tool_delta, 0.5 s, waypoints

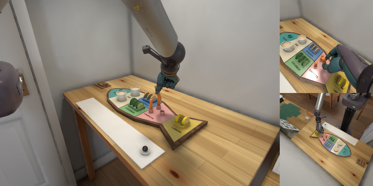R 79 266 626, -33 92 20, 51 0 86, 3, tips 15 34 124, 16 59 126, 6 44 68, -10 41 61, -21 40 54. Base. Camera 413, -1 40 91, 100 2 0

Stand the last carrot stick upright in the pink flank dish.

R470507531496509509497t500507498i500493497m500500500r500500500l500500500
